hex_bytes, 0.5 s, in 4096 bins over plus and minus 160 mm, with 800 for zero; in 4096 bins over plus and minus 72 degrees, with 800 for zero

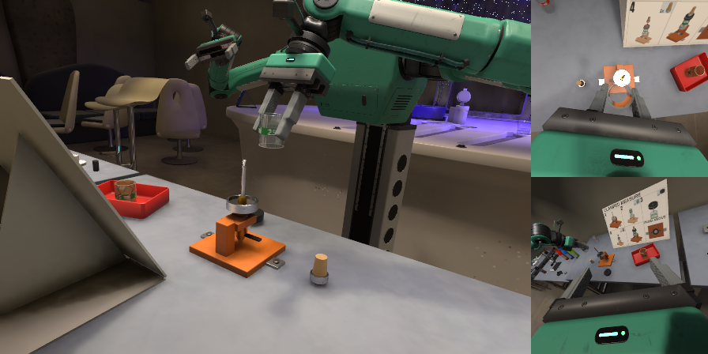R -158 -49 940, -14 36 -92, -93 28 25, 110. L 14 69 517, -36 88 -32, -67 0 74, 41. Camera 275, 2 28 96, 100 -6 0

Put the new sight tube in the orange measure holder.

8008027FE8008008000008C4875A717F5807816AB7
